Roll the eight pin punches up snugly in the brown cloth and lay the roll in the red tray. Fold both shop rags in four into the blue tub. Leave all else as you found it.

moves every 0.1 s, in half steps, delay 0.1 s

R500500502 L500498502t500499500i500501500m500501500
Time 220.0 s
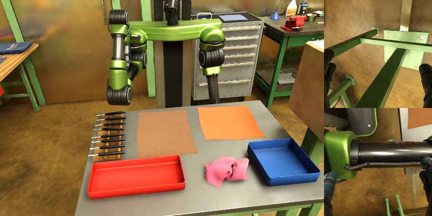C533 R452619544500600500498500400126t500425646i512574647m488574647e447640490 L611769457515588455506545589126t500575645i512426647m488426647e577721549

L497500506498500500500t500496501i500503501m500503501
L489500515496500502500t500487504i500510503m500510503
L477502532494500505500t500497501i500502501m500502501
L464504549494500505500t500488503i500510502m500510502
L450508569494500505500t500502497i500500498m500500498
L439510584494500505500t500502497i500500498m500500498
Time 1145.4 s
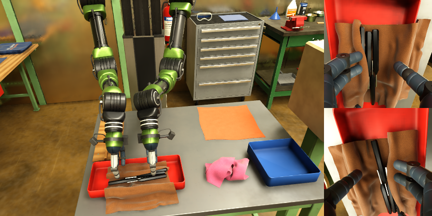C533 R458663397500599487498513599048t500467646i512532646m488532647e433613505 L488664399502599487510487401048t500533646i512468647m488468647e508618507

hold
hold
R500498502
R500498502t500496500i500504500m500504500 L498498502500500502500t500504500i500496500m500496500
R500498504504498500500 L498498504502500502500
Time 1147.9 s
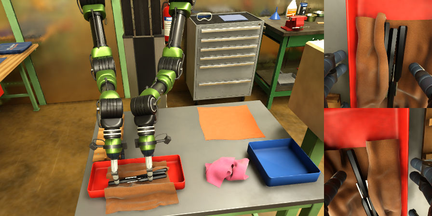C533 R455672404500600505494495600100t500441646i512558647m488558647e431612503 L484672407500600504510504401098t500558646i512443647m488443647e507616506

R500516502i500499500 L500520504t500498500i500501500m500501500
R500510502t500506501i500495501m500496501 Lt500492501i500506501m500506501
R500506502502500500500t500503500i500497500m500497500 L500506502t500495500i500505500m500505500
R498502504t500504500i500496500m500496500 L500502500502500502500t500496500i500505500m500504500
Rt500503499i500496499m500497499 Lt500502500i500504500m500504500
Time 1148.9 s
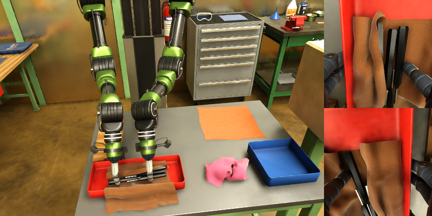C533 R455676405500600506494494600084t500449646i512550646m488550647e431612503 L484676407499600506510506401080t500547645i512450647m488450647e507615505

R497498512t500514500i500489500m500490500 L499498508t500491500i500509500m500510500
R497498512t500519499i500486500m500487500 L499498510t500488500i500511500m500511500
R497500512 Lt500490500i500507500m500508500
R499498508t500515498i500488499m500488499 L499498508t500490499i500508500m500508500
Rt500513498i500489499m500489499 Lt500489499
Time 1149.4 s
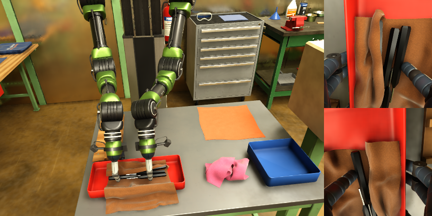C533 R454676407500600506494494600065t500459645i512541647m488542647e431614505 L484676408499600506510506401074t500546646i512455647m488455647e507617506

Rt500499500i500499500m500498500 Lt500480498i500515499m500515499
Rt500497501m500498500
Ri500499500
Rm500497500
Rt500503500i500497500m500496500 Lt500483498i500513499m500513499
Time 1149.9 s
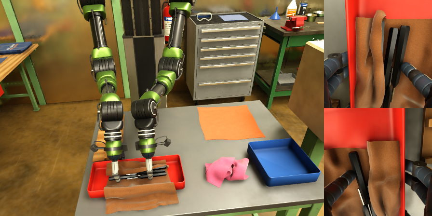C533 R455676407500600506494494600069t500455646i512541647m488542647e431614505 L484676409499600505510505401071t500544645i512456647m488456647e507617507

Rt500504500 Lt500485499i500512499m500512499
Rt500505500m500495500 Li500511499m500511499
Rt500506500i500496500 Lt500486499i500510499m500510499
Rt500507500m500494500
Rt500508499m500494499 Lt500486499
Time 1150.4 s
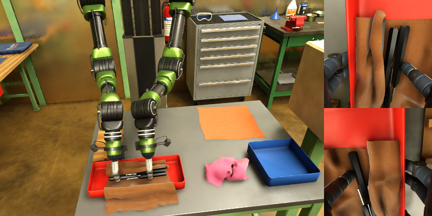C533 R455676407500600506494494600069t500455646i512541647m488542647e431614505 L484676409499600505510505401072t500545645i512456647m488456647e507617507

Rt500508499i500496499
Ri500495499m500493499 Lt500485499i500511499m500511499
Rt500507499 Lt500483499i500512499m500512499
Rt500507500m500493499 Lt500483498
Ri500495500 Lm500513499
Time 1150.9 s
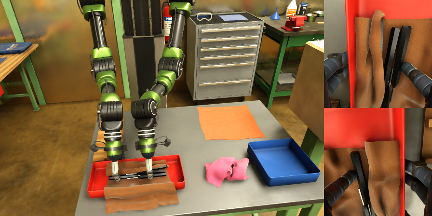C533 R455676407500600506494494600066t500458645i512541646m488541647e431614505 L484676409499600505510505401072t500545645i512456647m488456647e507617507

Rt500507500m500492499
Rt500508500 Lm500512499
Ri500494500
Rm500491500 Lt500484499
Li500511499m500511499
Rm500491499 Lt500485499
Rt500508499m500490499 Lt500484499
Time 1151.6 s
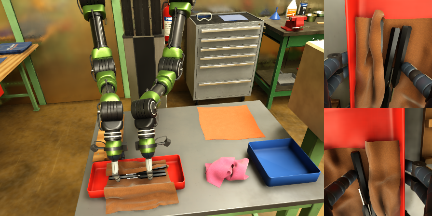C533 R455676407500600506494494600065t500458646i512541647m488541647e431614505 L484676409499600505510505401072t500545645i512456647m488456647e507617507

Li500512499m500512499
Ri500493499
Rm500490499 Lt500483499
hold
Rt500508500m500489499
Lt500482498
Li500513498m500513498
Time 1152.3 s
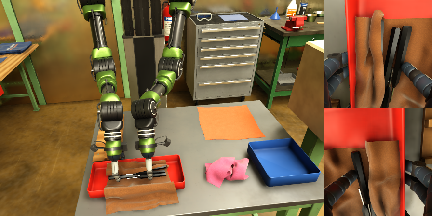C533 R454676407500600506494494600065t500459645i512540647m488541647e431614505 L484676409499600505510505401072t500545645i512456647m488456647e507617507

hold
Rt500504500i500498500m500493499 Lt500487499i500509499m500509499
R500496502i500499500m500494499 L500498504500500500500t500496500i500502500m500502500
R500494502498500500500t500502499i500501500m500496499 L502496504t500501500i500499500m500499500
R500492500t500497500i500505500m500501500 L502492504498500500500t500501500i500498500m500498500
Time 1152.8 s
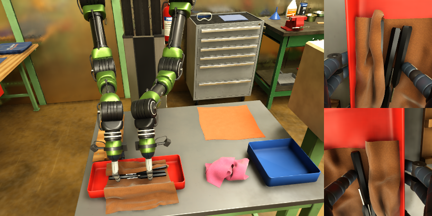C533 R454676407500600506494494600066t500458646i512541647m488541647e431614505 L484676409499600505510505401073t500546645i512456647m488456647e507617507

R500488500496500500500t500496500i500506500m500501500 L504486504t500499500i500499500m500499500
R502482500t500495500i500506500m500502500 L504482504t500501500i500498500m500498500
R502476502t500496500i500503500 L506476503498500500500t500502500i500497500m500497500
R502472502t500496500m500502500 L506472503
R502468502i500501500m500502500 L506468503t500501500i500499500m500499500
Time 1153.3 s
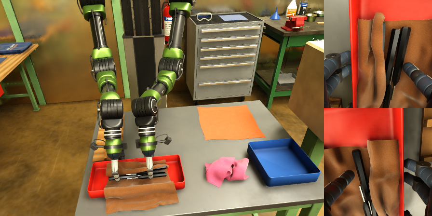C533 R455673407500600504494496600075t500453646i512547647m488544647e431614506 L484673409499600504510504401078t500549645i512453647m488453647e508618508

R502466502m500503500 L504466502
R502466502 L504466504t500499500
R500470502 L504470502
R500478502m500499500 L504478502t500498501
R502486502498500500500t500505500i500496500m500495500 L504486502t500493500i500505500m500505500
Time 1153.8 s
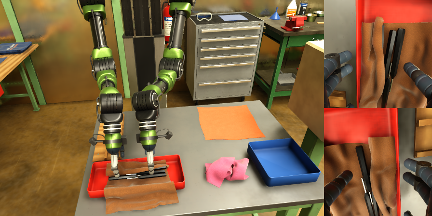C533 R455667406500600504494496600079t500451646i512548647m488547647e431614506 L485667409499600504510504401080t500549645i512452647m488452647e508618508

R502492500t500504500m500496500 L506494499498500498500t500495500i500504500m500504500
R504496498496500500500t500504500i500495500 L506498497496500498500t500496500
R503500494494502501500t500505500i500496500m500496500 L506500495494500499500t500491500i500508500m500508500
R505500492t500504500i500496500m500497500 L505500494494500501500t500498500i500501500m500501500
R505500492494502499500t500504500i500497500m500497500 L507500491494500501500t500493500i500506500m500505500
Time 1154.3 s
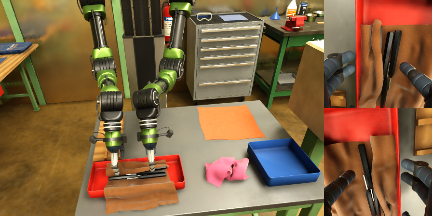C533 R456666406499600502494498600070t500456646i512543647m488543647e431614506 L486666408500600502510502400067t500542645i512458647m488457647e508618508

R505500490494500499500t500510499i500492500m500492500 L507500489494500499500t500499500i500503500
R503500490494500499500t500505500i500495500m500495500 L507500489494500499500t500495500i500504500m500504500
R503502490494500501500i500498500m500498500 L505500490494500499500t500499500i500503500m500504500
R503502490494500501500t500506499i500494499m500495499 L503502490494500501500t500495500i500503500
R505502492494500501500t500502500i500496500m500497500 L503502490494500501500t500489498i500508499m500508499
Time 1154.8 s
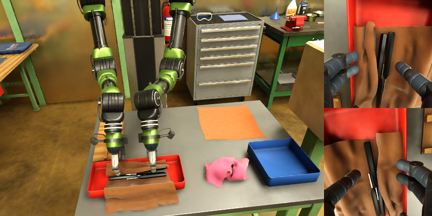C533 R456666403500600498495502600055t500464645i512537647m488536647e432614505 L488666406500600498510498400056t500536645i512463647m488463647e509619508

R505502492494502499500t500505500i500496500m500496500 L503502492494500501500t500497500i500505500m500505500
R503502494494502499500t500501500i500497500m500497500 L504502496494500499500t500499500i500502500m500502500
R502502498494502501500t500504500i500497500m500497500 L502504498494500499500t500495500i500505500m500505500
R500506502494500501500t500510498i500492499m500493499 L500506500494500499500t500498500i500502500m500502500
R500508504494500501500t500501500i500499500m500499500 L500508502494500499500t500493499i500506499m500506499
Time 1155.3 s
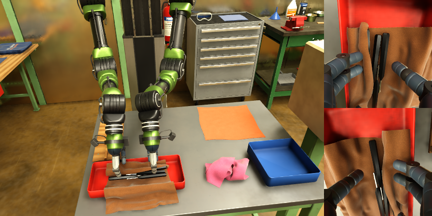C533 R457667401500600494496506600045t500469645i512531646m488531646e432614505 L488667404501600494510494401043t500529645i512469646m488469646e509619509

R499514506494500499500t500505499i500495499m500495499 L498512504492500501500t500502500i500501500m500501500
R499518506492500499500t500498501i500501501m500501501 L499516506492500501500t500501500
R499520506492500499500t500503500i500498500m500498500 L499520508492500501500t500503501i500500501m500500501
R499520506492500501500t500499501i500499501m500499501 L501520508492500499500
R499516506492500501500t500504499i500497499m500497499 L501516506t500496499i500504499m500504499
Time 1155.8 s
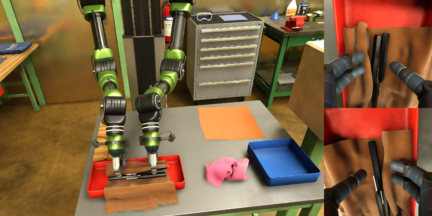C533 R457670401500599490496510599036t500474645i512527646m488528646e431616508 L488670404501599490510489401038t500528645i512472646m488472647e509621511

R499514506494500501500t500498500i500499500m500499500 L500512504494500499500t500499500i500501500m500501500
Lt500493499i500506499m500506499
Lt500501501i500500501m500500501
R500500502498500500500t500499501 L500500502498500500500m500499500
Rm500500501 Lm500498500
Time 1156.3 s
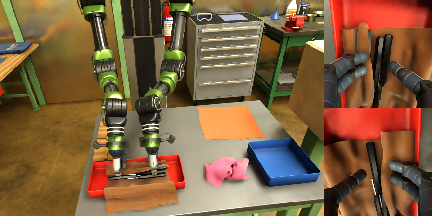C533 R457672402500599486496514599035t500473645i512525646m488526646e431618510 L488673405501599486510486401031t500524645i512476646m488476646e510622513

Li500499500
hold
hold
Rm500502501
hold
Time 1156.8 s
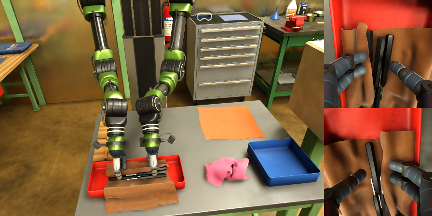C533 R457672402500599486496514599035t500473646i512525646m488525646e431618510 L488673405501599486510486402035t500527646i512474647m488474646e510623514

hold
R500500502498500500500t500501500 L500498500498500500500i500501500m500501500
R500500500494500501500m500499500 L500498500494500499500t500499500m500500501
R500500498492500499500i500499500m500499500 L500498498492500499500m500501500
R499500494492500499500t500501500i500500501 L500498496492500499500i500501500
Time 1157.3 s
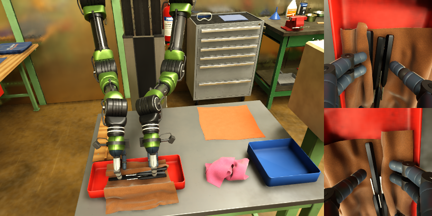C533 R457672402500599485496515599035t500474646i512525646m488525647e431618511 L488673404501599485510485402035t500526646i512475647m488474647e510623514

R499500492492500499500i500499500 L499498492492500499500
R501500490492500501500 L501498490490500499500t500499500
R501500488492500501500t500501500i500498500 L503500488490500499500i500502500m500501500
R501500486492500501500i500500501 L503500486490500501500i500501500m500500501
R501500486490500501500t500504499i500498500m500497500 L503500486492500501500t500496499i500504499m500503500
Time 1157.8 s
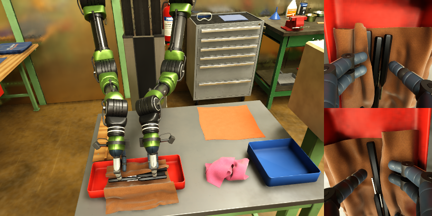C533 R457672400501598480496520598032t500475646i512524646m488523646e431619511 L488673403502598479510478403033t500525646i512475647m488475646e510623515

R501500486490500499500t500501500i500501500m500499500 L501498486492500499500t500499500i500502500m500502500
R501500486490500499500i500499500 L501498486492500499500t500496499i500504499m500503499
R503498488492500499500t500500501i500500501 L501498488490500499500t500500501i500501500m500501500
R501496488490500499500t500504499i500497499m500497499 L501498486490500499500m500502500
R503496488488500499500t500502500i500498500m500499500 L503498488488500499500t500501500m500501500
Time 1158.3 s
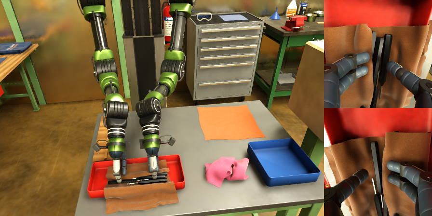C533 R458673396501597474496526596029t500476646i512522647m488522647e431618511 L489673399503596473509473404027t500522645i512479646m488477646e510623515

R501496488486500499500i500499500m500499500 L503498488488500499500t500499500m500502500
R501498488486500499500i500501500m500501500 L503498488488500499500m500501500
R501498490486500501500t500504499i500498500m500498500 L501498490488500499500t500495498i500503499m500504499
R501498494488500501500t500501500i500499500m500499500 L501498492488500499500t500490497i500507498m500508498
Lt500493498i500505499m500506499
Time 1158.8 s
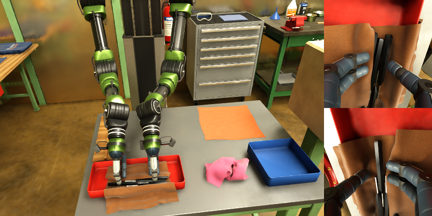C533 R458672393501594466496534594025t500479645i512521646m488521646e431619512 L489672396503594466509466407025t500521645i512479646m488478647e510624515

Lt500504502i500499501m500500501
Rt500499500 Lm500496501
R500498500498500498500 Li500497501m500496501
Lt500502500m500496501
hold
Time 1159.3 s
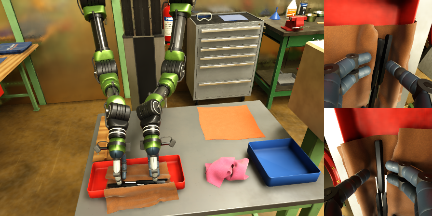C533 R458672393501593463496537593024t500479645i512520646m488520646e431620512 L489672395503593462509462408022t500521646i512481646m488481646e510624516

Lm500498501
hold
hold
Lm500501500
hold
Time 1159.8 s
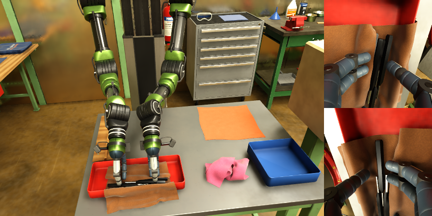C533 R458672392502593462496538592024t500479645i512520646m488520646e431620513 L489672395504593463509462408025t500521645i512480646m488478647e510624516

R498496502506500501500 L500496502504500500500m500502499
R498492504512500501500t500501500i500499500m500499500 L500494502510500501500t500499500
R498488504518500502500t500503499i500498500m500498500 L500490502514500501500m500502500
R499488506522500502500t500501500i500499500m500499500 L500488502518500502500i500501500
R499490510524500502500 L500490504520500502500t500497499i500502499m500502499
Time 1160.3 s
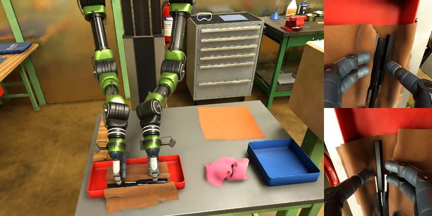C533 R458671393501595468496532595021t500480645i512519646m488519646e431618511 L489672396503594467509467406023t500521645i512480646m488480647e510623514

R499492512526502500500 L498492504522500502500t500499500i500501500m500501500
R500498518528504500500 L499498506522502502500t500497499i500502499m500503499
R498500520528504500500 L499500508522502502500t500500501i500500501m500500501
R498502520528504502500 L501502508524502502500t500498500i500501500m500502500
R498502518528504502500m500499500 L501502506524502502500t500501501i500500501m500500501
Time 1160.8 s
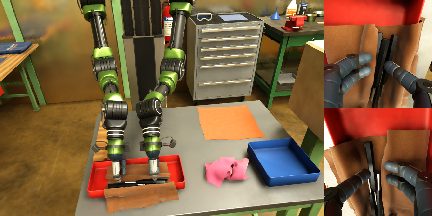C533 R458671396500599486498514599022t500480645i512519646m488519646e433613505 L489671397502598482509482402019t500518645i512482646m488482647e509619509

R499504512526504500500t500503499i500498500m500498500 L500502504522502502500t500501500
R501506506522502500500t500501500i500499500m500499500 L498504502518502502500t500501500
R500508502520500500500 L500506502514500501500
R498510502518500500500m500501500 L500508502514500501500m500500499
R498510502518500500500m500500501 L500506502512500501500
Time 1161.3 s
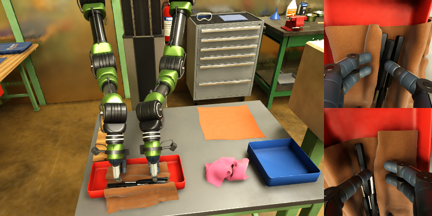C533 R458673397500600503499497600020t500481645i512518646m488518646e434605497 L489673397500600495508495400020t500519645i512482647m488482647e509614502

R498506502518500500500 L500504502512500501500
R498502504 L500502502510500501500
R498500504508500499500
R499500506
Rm500500499 L500500504500500500500
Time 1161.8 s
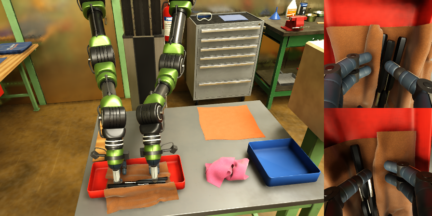C533 R458674397499599512499488599019t500482645i512518646m488518647e435594490 L489674397500600502508502400020t500519645i512482647m488482646e508609498

hold
Rt500499501
hold
Ri500501501
hold
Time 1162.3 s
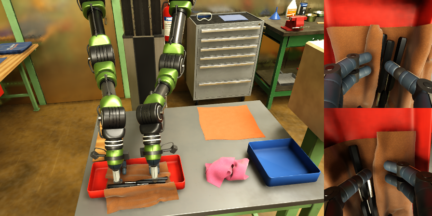C533 R458674397500599512499488599019t500482646i512517646m488518646e436593489 L489674397500600502508502400020t500519645i512482647m488482646e508609498

Rt500499500
hold
hold
Rt500499500 Lt500500501
hold
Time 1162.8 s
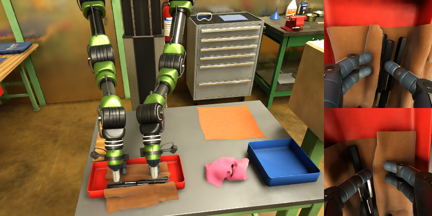C533 R458674397500599512499488599019t500481646i512517646m488518646e436593489 L489674397500600502508502400020t500519645i512482647m488482646e508609498

hold
Ri500502501 Lt500499500
Ri500501501 Lt500497500i500502500
Rt500503499i500498500m500499500 Lt500496499i500502499m500501500
Rt500510496i500493497m500494498 Lt500493497i500505498m500504499
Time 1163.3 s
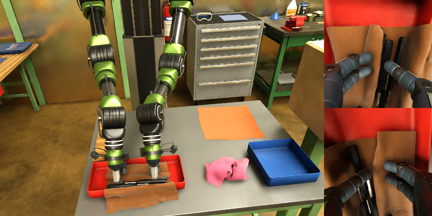C533 R458674397500599513499487599019t500481645i512517647m488518646e436593489 L489674397500600502508502400018t500517646i512483647m488482646e508609498

R499498506502500500500t500515494i500489496m500489497 L498500504502500500500t500494498i500505499
R499496506t500519491i500485494m500485494 L499498506
R497494508t500496503i500501502m500501502 L499498506m500502500
R497494508502500500500t500493506i500502504m500502504 L499498508502500500500t500498500m500502500
Rt500494506 Li500502500m500502500
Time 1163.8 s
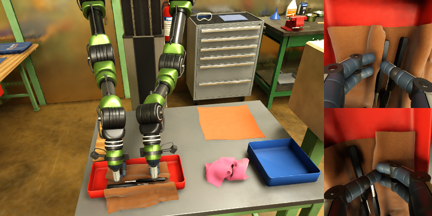C533 R458674398500599514499486599000t500493642i512508644m488509644e436592488 L489674398500600503508503400008t500512644i512487646m488486646e508609498

R497494508498500500500t500500502i500497501m500497501 L499498508502500500500i500503499
Rt500504501i500495500m500495500 L499500506504500502500t500497499
R499496508496500500500t500505500i500495500m500494500 Lm500502500
Rt500505500i500495500m500494500
R499498506498500500500t500506500i500495500m500494500
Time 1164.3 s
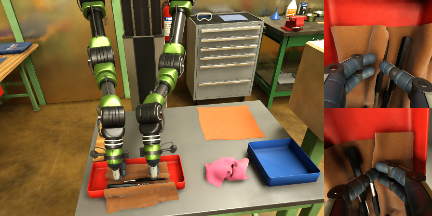C533 R457674398500599513499487599000t500493646i512505647m488505647e435596490 L489674398499600505508505400005t500510644i512489645m488488646e508609497

R498498504t500506497i500495498m500495498
Rt500516492i500487494m500488494 Lt500498500i500502500m500501500
Rt500523486i500481490m500481490 Lt500497499m500502499
Rt500523486i500481490m500481490 Lt500497499i500503499m500503499
Lt500496499i500504499m500504499
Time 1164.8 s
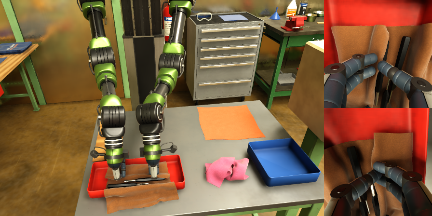C533 R457674398500599512499488599000t500498644i512501646m488501646e435597491 L489674398499600505508505400000t500508643i512491645m488490645e508609497

hold
Lt500496499i500503499m500503499
Lt500496498i500504499m500504499
Lt500495498m500504499
Lt500494498i500505499m500504499
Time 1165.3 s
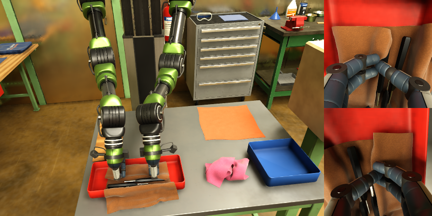C533 R457674398500599512499488599000t500499644i512501646m488501646e435597491 L489674398499600505508505400000t500504642i512494644m488494644e508609497

Lt500493497i500506498m500505498
L500498504t500492497m500506498
R500494504496500500500 L500496504498500498500t500492496i500507497m500507497
R500488502494500501500 L501492506496500498500t500491495i500508497m500507497
R500484502492500501500 L499484506494500499500t500490495i500509497m500508497
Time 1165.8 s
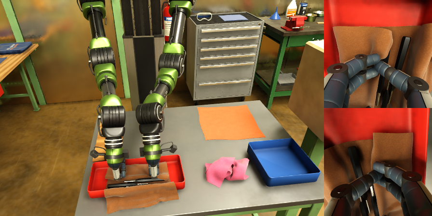C533 R457674398499599511499489599000t500499644i512501646m488501646e435597491 L489674399500600505508505400000t500503642i512495644m488494644e508609497

R500482500492500499500t500519488i500483491m500484491 L499476508494500501500i500508496
R500486504t500510493i500492494m500492494 L499470510494500501500t500490495i500509496m500508496
R500488504t500501498i500499498m500500498 L499468510494500499500t500489494i500510496m500509496
R502490504500500500500t500486501i500514500m500514500 L499466508492500499500t500489494i500510496m500510496
R503494506502500500500t500493502i500507501m500507501 L499470508492500499500t500488493i500511495m500510495
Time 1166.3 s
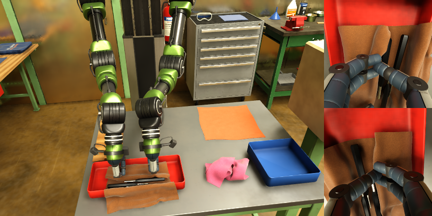C533 R457671398500600507499493600000t500496644i512503646m488503645e434602494 L488669400500600501508501400000t500501642i512496644m488496644e508612501

R503494506t500486502i500513501m500513501 L499476508t500487493i500511494m500511495
R501496506504500500500t500494501i500506501m500506501 L501482506494500501500t500486492i500512494
R501494506t500488500i500513500m500512500 L501488506m500512494
Rt500486500i500515500m500515500 Lt500492496i500508497m500507497
L500496502t500498499i500502499m500502499
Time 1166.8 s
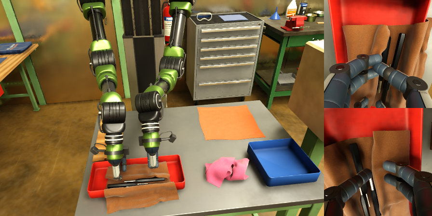C533 R458671398500600509499491600022t500480646i512519647m488519646e435601494 L488665400500600497508497400000t500501641i512497644m488497644e509615504

R498498504 Lt500504502i500498501m500497501
Lt500504502i500497501m500496501
Rm500501500
Lm500499501
Rt500499500i500501500 Lt500497499i500503499m500503499
R500496504t500498500i500502500m500502500 Lt500488494i500510496m500510496
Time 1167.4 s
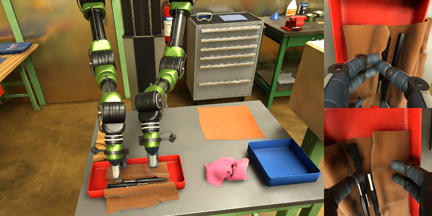C533 R458671399500600510499490600041t500470646i512529647m488529646e435601494 L488665400500600497508497400000t500505644i512494646m488493646e509615504

R500494504498500500500t500499500i500501500m500501500 Lt500481489i500516492m500516492
R502490504496500500500t500496500i500504500m500504500 Lt500486492i500512494m500512495
R502488504494498501500t500499500i500501500m500501500 Lt500494496i500506497m500506497
R504486504t500495500i500504500m500504500 L500498504t500497498i500503498m500503499
R504484504494498501500t500499500i500501500m500501500 Lt500502500i500499500m500499500
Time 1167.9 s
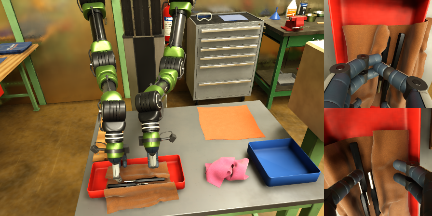C533 R458669399500600508499492600047t500467646i512532647m488531646e434602495 L488665400500600497508497400000t500502642i512497645m488496644e509615504

R504482504t500495500i500505500m500505500 Lt500514503i500488502m500488502
R504482504494498501500t500499500i500501500m500501500 L500498504t500517503i500487502m500487502
R504486504494498501500t500495500i500506500m500506500 L500498504502500500500i500488502m500488502
R504488504t500499500i500501500m500501500 L503498506t500508501i500492501m500493501
R504490504496500498500t500495500i500506500m500506500 Lt500508500i500492500m500492500
